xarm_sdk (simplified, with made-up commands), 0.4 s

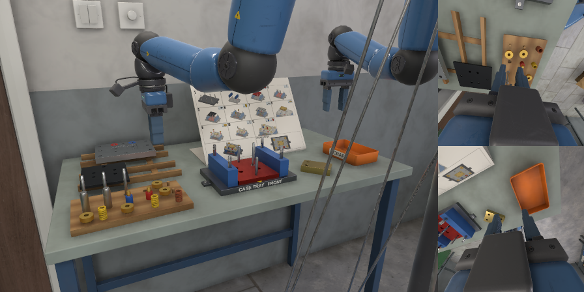R 355 -361 186, -1 0 -100, -47 -88 0, 47. L 496 240 162, 0 -1 -100, -95 30 0, 24. Base. Camera -195 578 384, 75 -59 -31, -62 -78 -1
right.set_servo_cartesian([354.7, -360.7, 186.4, 180.0, 0.4, -27.9])
right.set_gripper_position(421)
left.set_servo_cartesian([495.5, 239.7, 162.1, -179.9, -0.6, -107.3])
left.set_gripper_position(214)
base.move(0.0, 0.0, 0.0)

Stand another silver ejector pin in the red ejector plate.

left.set_servo_cartesian([514.9, 322.6, 139.4, -180.0, 0.1, -105.9])
base.move(0.1, 0.1, 0.0)
